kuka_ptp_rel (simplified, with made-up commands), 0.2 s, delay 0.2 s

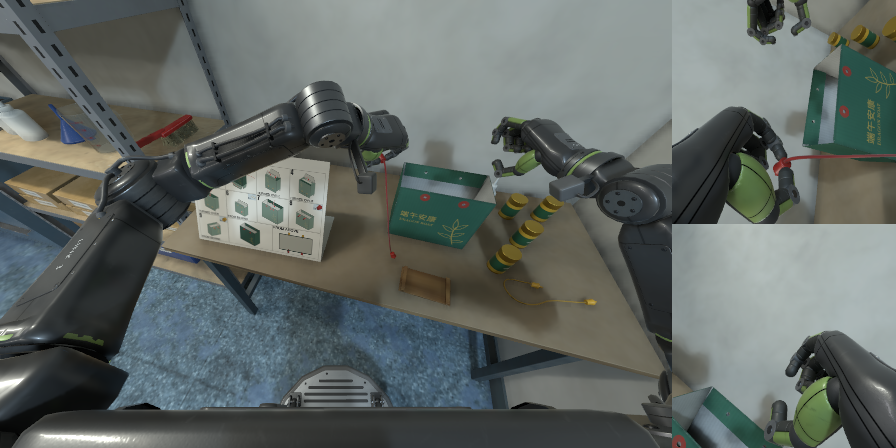R joints 11 57 13 122 59 -46 17, 515 -330 1126, 65 27 -71, 72 10 69, 17, tips 17 24 107, 17 70 108, 6 43 74, -10 40 66, -21 39 59. L joints 84 16 -69 101 52 -63 8, 521 -102 1107, 51 -7 -86, -30 92 -25, 2, tips 18 -34 106, 19 -58 108, 6 -45 63, -10 -43 56, -22 -42 51. Torso joints 427. Base. Head 0 50. Camera 100 -2 1391, 64 0 -77, 0 -100 0

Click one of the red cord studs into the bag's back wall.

R: PTP_REL {A1 -0.04, A2 0.00, A3 0.04, A4 -0.02, A5 0.05, A6 0.03, A7 -0.04}
R: GRIP(17.1)
L: PTP_REL {A1 1.09, A2 0.43, A3 4.15, A4 -4.60, A5 12.60, A6 1.97, A7 -13.03}
L: GRIP(0.3)
